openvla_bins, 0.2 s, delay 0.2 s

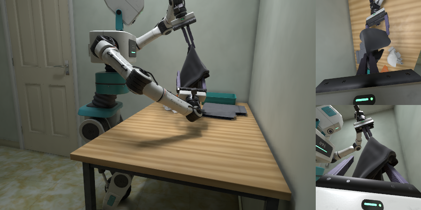R 171 -162 1118, 3 -78 62, 100 8 5, 114. L 187 -318 1149, 35 92 14, -92 32 23, 8. Base. Camera 1120, 2 -98 -22

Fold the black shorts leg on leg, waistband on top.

128 128 128 128 128 128 226 128 128 128 128 128 128 10 128 128 128
